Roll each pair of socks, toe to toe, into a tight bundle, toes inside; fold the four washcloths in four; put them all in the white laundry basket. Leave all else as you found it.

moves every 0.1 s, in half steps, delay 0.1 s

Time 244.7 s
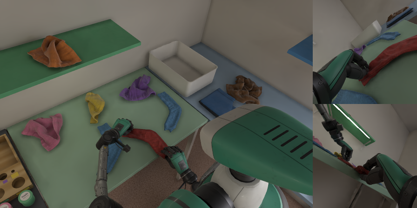C546 R532751405446542573474409533004t515536625i521556626m504555626r487552622l472558609e626722412 L486749436523587544459550423000t515458623i521445626m504447625r487451622l473449609e476706317

Rt500506500i500493499m500494499l500494500
Rt500507499i500492498m500493499l500494500
Ri500495498m500497498l500495500
Rt501514496i499492497m501495497
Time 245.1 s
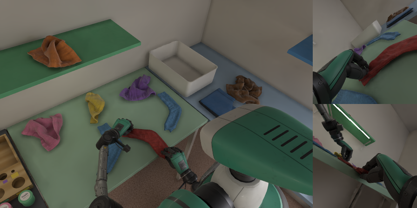C546 R532751405446542573474409533001t515536626i522552626m504551627r487547621l472551610e626722412 L486749436523587544459550423000t515458623i521445626m504447625r487451622l473449609e476706317

Rt501520493i498490496m501494496
Rt502522492i498489496m501493497
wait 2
R499494501488500492500t502521493
R497490503478500485500
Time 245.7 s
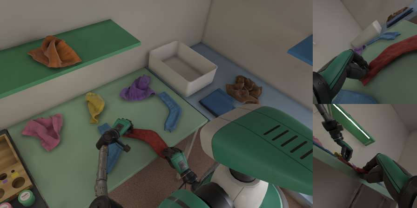C546 R532751405446542573474409533000t515536626i520551626m504551626r487547621l472549609e626722412 L486749436523587544459550423000t515458623i521445626m504447625r487451622l473449609e476706317

R497486503474500484500
R497486503472500482500e509482516
R497488503474498481500
R497488503475498482500
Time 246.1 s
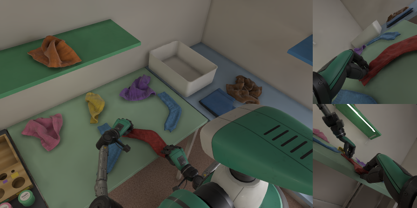C546 R531749405452560564464420549000t515536626i520551626m504550626r487547621l472549609e628719414 L486749436523587544459550423000t515458623i521445626m504447625r487451622l473449609e476706317

R497488506475500482500
R496490507475500482500
R496490507475500482500
R496490507475500482500
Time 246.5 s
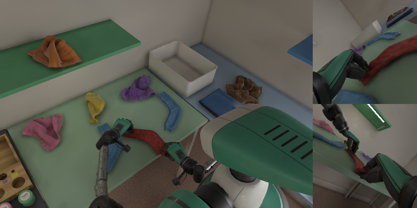C546 R531747406461577551454436562000t515536626i520551626m504550626r487547621l472549609e630716417 L486749436523587544459550423000t515458623i521445626m504447625r487451622l473449609e476706317

R496490507475500482500e491486517
R494492508475500482500e488484517
R493492507474500481500
R493492507474500481500
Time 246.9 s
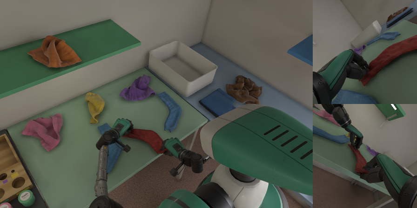C546 R530746407473589535447455572000t515536626i520551626m504550626r487547621l472549609e628713420 L486749436523587544459550423000t515458623i521445626m504447625r487451622l473449609e476706317

R496492507475500482500
R495492510475500482500
R494494508477500481500
R494496508477500481500
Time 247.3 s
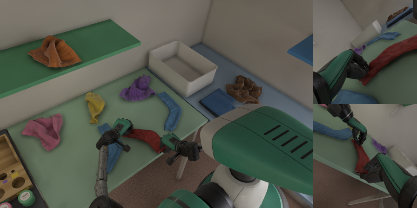C546 R529745408486597518442477578000t515536626i520551626m504550626r487547621l472549609e626711422 L486749436523587544459550423000t515458623i521445626m504447625r487451622l473449609e476706317

R493496510475498482500e481488512
R494496511475500482500
R494496511477500484500
R493496510477500484500
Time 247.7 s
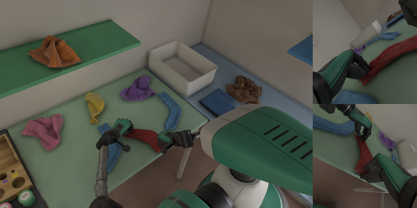C546 R528744409500600500440500580000t515536626i520551626m504550626r487547621l472549609e621710424 L486749436523587544459550423000t515458623i521445626m504447625r487451622l473449609e476706317

R493496510477500484500
R493498510475500482500
R493500510475500482500
R494498511475500482500
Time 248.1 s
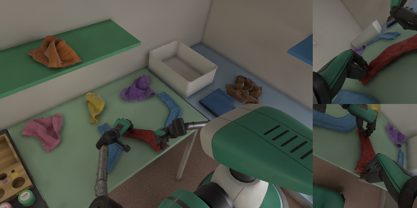C546 R527744411513598482442522578000t515536626i520551626m504550626r487547621l472549609e616709424 L486749436523587544459550423000t515458623i521445626m504447625r487451622l473449609e476706317

R494498511478500482500
R491500511478500482500
R491502511477500484500
R491502511477500484500
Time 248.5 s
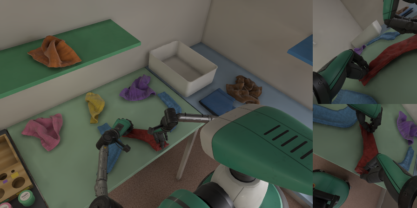C546 R526744412526590466446543573000t515536626i520551626m504550626r487547621l472549609e610708424 L486749436523587544459550423000t515458623i521445626m504447625r487451622l473449609e476706317

R493502510477500484500e470488503
R493502510477498484500e470478509
R493502510477498484500e469474510
R494502511479500484500e470474509
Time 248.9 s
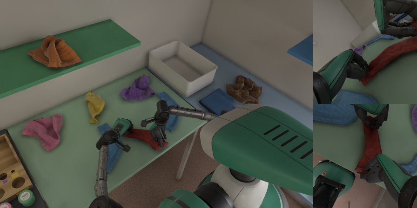C546 R525744414537579451452561563000t515536626i520551626m504550626r487547621l472549609e603706425 L486749436523587544459550423000t515458623i521445626m504447625r487451622l473449609e476706317

R496500507488502490500e481482506
hold
R500500500500500500500
hold
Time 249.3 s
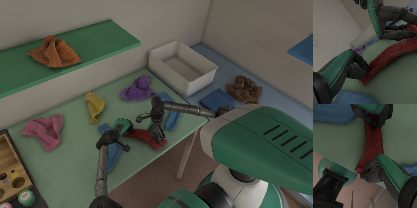C546 R524744415542570443458571556000t515536626i520551626m504550626r487547621l472549609e599702426 L486749436523587544459550423000t515458623i521445626m504447625r487451622l473449609e476706317

R500500500501500501500
R500500500511500509500
R501502501519500515500
R503504500525500518500
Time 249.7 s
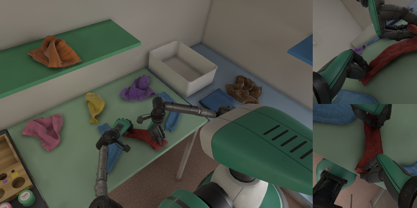C546 R524744415539575447455566560000t515536626i520551626m504550626r487547621l472549609e600702426 L486749436523587544459550423000t515458623i521445626m504447625r487451622l473449609e476706317

R503504500526500519500
R501502499526500519500
R501502499525500518500
R500504500525500518500t501517494i500493497m500497498r500502501l500502500
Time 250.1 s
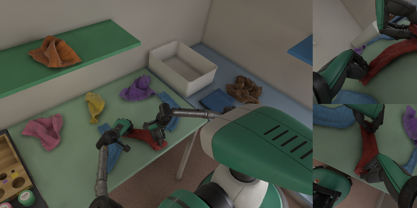C546 R524745416528589463447546571000t515536626i520551626m504550626r487547621l472549609e607703427 L486749436523587544459550423000t515458623i521445626m504447625r487451622l473449609e476706317

R501504499526500519500t501510497i500497499m500500499r500504501l500504500
R501504499529500519500t500500498i500506500m500508499r500511501l500509500
R501504499529500519500t500505498i500503500m500503499r500505500l500505500
R500504497528500521500t500500498i500507498m500508499r500507499l500507500
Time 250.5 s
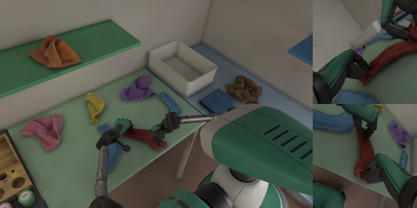C546 R524746416514597482442523578003t515536625i521554626m504554625r487554622l472555609e613704427 L486749436523587544459550423000t515458623i521445626m504447625r487451622l473449609e476706317

R501504499526500519500t501500499m500503500r500503499
R500502500522500518500t501493500i500510498m500507501r500508500l500506500
R499502501519500515500t500495500i500504500m500503500r500504500
R499500501519500515500t500492501i500506501m500507500r500508500l500508500
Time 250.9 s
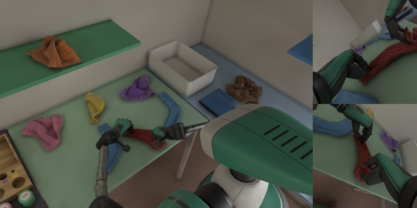C546 R523747417500600500440500580012t515534624i521562624m504560625r487560621l472561609e618705427 L486749436523587544459550423000t515458623i521445626m504447625r487451622l473449609e476706317

R499502501518500513500t500496500i500502501m500504500r500504500l501505500e513500499
R498502504518500513500t500493500i500505500m500507500r500507500l501508500
R498500504519500515500t500497500i500502500m500503500r500503500l500503500 L501502499
R500500500519500515500t500495500i500505500m500505500r500505500l500505500 L501498499t500504501m500499500r500498500l499498500
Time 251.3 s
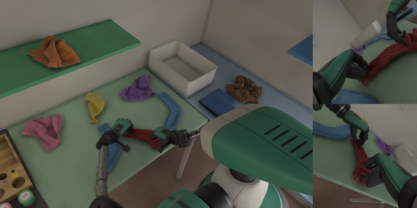C546 R522747418490599513440483579024t515527624i521567625m504567625r487567621l473569609e621706426 L486749436523587544459550423000t515458623i521445626m504447625r487451622l473449609e476706317

R501498499521500513500 L501492499t500505501i500498499m500497500r500494500l499494500
R501498499521500513500t500494500i500504500m500504500r500504500l500505500 L501490499t500506501i500497500m500496500r500493500l500493500
R501496499519500515500l500503500 L500488500m500496500r500492500l500494500
R501496499519500515500t500493500i500504500m500504500r500504500l500504500 L500486500i500498500l500495500
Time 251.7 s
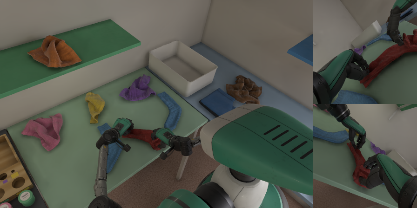C546 R522746418479594528443465574033t515522624i521571625m504571625r487572621l472574609e623708425 L486748436523587544459550423004t515463624i521443625m504444625r487445622l472443609e475705317

R501498499518500513500t500494500 L500486500
R500498500511502509500
R500500500506500503500t500496501
Rt500497501e498496504
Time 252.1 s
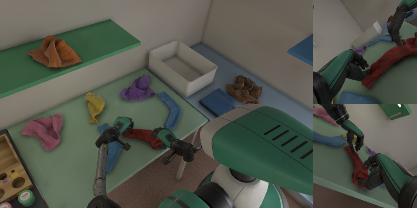C546 R522745418472588537447453571042t515518624i521575625m504575625r487575621l472577609e625709423 L486746436523587544459550423007t515464624i521442625m504442625r487441622l472439609e474704316

R501502501500500500500t500498501
hold
Rt500499500
Li500499500m500499500r500501500
L500504500i500500501m500500501
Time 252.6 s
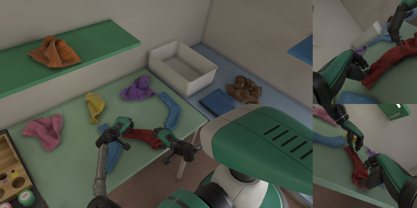C546 R522745418471588538447453570041t515518625i521575625m504575625r487575621l472577609e625709424 L486746436523587544459550423007t515464624i521442625m504442625r487441622l472439609e474704316

R500502500t499499500 L500508500t500499500i500501500m500501500l500501500
L500510500t500496499m500501500
Rt499500500 L500510500t500498500i500502500m500502500r500501500l501502500
L500510500t500497499i500502500m500501500r500506500l501506500
